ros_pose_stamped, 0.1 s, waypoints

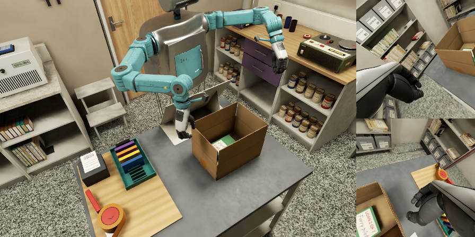R 539 -352 280, -2 46 -89, 25 -86 -45, 23, tips 15 29 124, 21 66 125, 4 67 125. L 558 212 333, 8 -4 -100, -91 40 -9, 6, tips 15 -36 124, 21 -57 125, 4 -57 125. Base. Camera 1036 -762 972, -59 42 -69, 63 77 -7
right_pose: {position: {x: 0.5385, y: -0.3524, z: 0.2803}, orientation: {x: -0.964, y: -0.123, z: -0.021, w: 0.237}}
right_gripper: {position: 0.0229}
right_thumb: {thumb_x: 0.0152, thumb_y: 0.0289, thumb_z: 0.1237}
right_index: {index_x: 0.0211, index_y: 0.0663, index_z: 0.1251}
right_middle: {middle_x: 0.0039, middle_y: 0.0673, middle_z: 0.1249}
left_pose: {position: {x: 0.5583, y: 0.2116, z: 0.3331}, orientation: {x: -0.545, y: 0.837, z: -0.038, w: 0.022}}
left_gripper: {position: 0.0061}
left_thumb: {thumb_x: 0.0153, thumb_y: -0.0362, thumb_z: 0.1244}
left_index: {index_x: 0.0211, index_y: -0.0572, index_z: 0.1254}
left_middle: {middle_x: 0.0043, middle_y: -0.0574, middle_z: 0.1255}
base: {forward: 0.0000, left: 0.0000, turn_left: 0.000}

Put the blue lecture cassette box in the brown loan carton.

right_pose: {position: {x: 0.5000, y: -0.4404, z: 0.2569}, orientation: {x: -0.939, y: -0.303, z: -0.015, w: 0.165}}
right_gripper: {position: 0.0254}
right_thumb: {thumb_x: 0.0152, thumb_y: 0.0266, thumb_z: 0.1245}
right_index: {index_x: 0.0210, index_y: 0.0675, index_z: 0.1255}
right_middle: {middle_x: 0.0038, middle_y: 0.0670, middle_z: 0.1249}
left_pose: {position: {x: 0.5586, y: 0.2118, z: 0.3316}, orientation: {x: -0.544, y: 0.838, z: -0.040, w: 0.023}}
left_thumb: {thumb_x: 0.0154, thumb_y: -0.0363, thumb_z: 0.1247}
left_index: {index_x: 0.0207, index_y: -0.0573, index_z: 0.1255}
left_middle: {middle_x: 0.0043, middle_y: -0.0574, middle_z: 0.1256}
base: {forward: 0.0000, left: -0.0002, turn_left: 0.000}
